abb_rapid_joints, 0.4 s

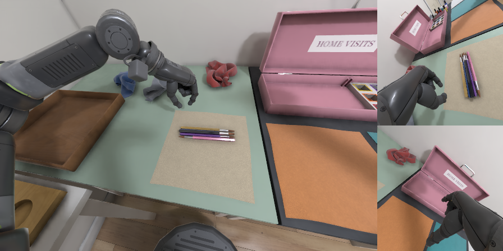R joints 140 69 -75 109 -90 98 -140, 503 -331 973, 0 0 -100, 100 0 0, 72, tips 15 -12 123, 16 105 124, 6 43 75, -10 40 67, -21 39 60. L joints 123 47 -84 105 104 -65 -2, 548 104 847, 0 0 -100, -47 88 0, 8, tips 16 -30 123, 16 -63 124, 6 -43 74, -10 -40 65, -21 -39 59. Torso joints 74. Base. Head 12 32. Camera 262 17 1115, 59 17 -79, 19 -98 -7
T_ROB_R: MoveAbsJ [139.7,69.2,-75.0,109.4,-90.4,97.8,-140.2], vmax, fine, tool0;
T_ROB_R: g_MoveTo 71.8;
T_ROB_R: Set_thumb [15.1,-12.3,123.0];
T_ROB_R: Set_index [15.5,105.5,123.8];
T_ROB_R: Set_middle [5.9,43.4,74.6];
T_ROB_R: Set_ring [-9.6,40.3,66.5];
T_ROB_R: Set_little [-21.0,39.4,59.5];
T_ROB_L: MoveAbsJ [123.3,46.9,-83.8,104.8,103.6,-65.2,-2.3], vmax, fine, tool0;
T_ROB_L: g_MoveTo 7.8;
T_ROB_L: Set_thumb [15.8,-30.5,123.2];
T_ROB_L: Set_index [16.2,-63.4,124.2];
T_ROB_L: Set_middle [6.4,-43.2,73.7];
T_ROB_L: Set_ring [-9.8,-40.2,65.4];
T_ROB_L: Set_little [-21.1,-39.2,58.7];
Set_torso [74.1];
Set_base [0.0,0.0,0.0];
Set_head [11.6,31.5];

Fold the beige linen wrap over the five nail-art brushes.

T_ROB_R: g_MoveTo 71.9;
T_ROB_R: Set_thumb [14.9,-12.0,123.1];
T_ROB_R: Set_index [15.4,105.6,124.0];
T_ROB_R: Set_middle [5.8,43.5,75.1];
T_ROB_R: Set_ring [-9.7,40.4,66.4];
T_ROB_R: Set_little [-20.8,39.4,59.6];
T_ROB_L: MoveAbsJ [118.1,45.4,-80.2,95.7,112.8,-70.8,-26.4], vmax, fine, tool0;
T_ROB_L: g_MoveTo 15.1;
T_ROB_L: Set_thumb [15.1,-24.8,124.7];
T_ROB_L: Set_index [15.5,-67.9,125.6];
T_ROB_L: Set_middle [6.4,-43.2,74.0];
T_ROB_L: Set_ring [-9.8,-40.3,65.8];
T_ROB_L: Set_little [-21.1,-39.3,59.4];
Set_base [-0.1,-0.1,0.0];
